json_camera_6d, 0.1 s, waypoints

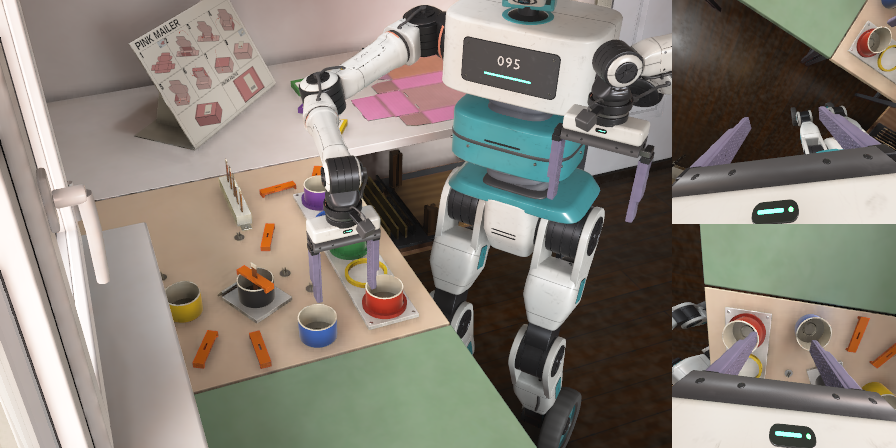R 18 123 1536, 3 81 58, -94 22 -25, 99. L 447 -39 1389, 3 82 58, -84 -30 46, 128. Base. Camera 1079, -3 -82 -58
{"right": {"position": [0.018, 0.123, 1.536], "rotation": [0.333, 0.544, -0.770, -0.942, 0.217, -0.255], "gripper": 0.099}, "left": {"position": [0.447, -0.039, 1.389], "rotation": [-0.547, 0.494, -0.676, -0.837, -0.297, 0.460], "gripper": 0.128}, "base": [0.000, 0.000, 0.000]}

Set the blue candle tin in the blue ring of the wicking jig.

{"right": {"position": [-0.004, 0.133, 1.527], "rotation": [0.328, 0.532, -0.781, -0.944, 0.210, -0.254], "gripper": 0.099}, "left": {"position": [0.447, -0.039, 1.389], "rotation": [-0.547, 0.494, -0.676, -0.837, -0.297, 0.460], "gripper": 0.128}, "base": [0.000, 0.000, -0.001]}
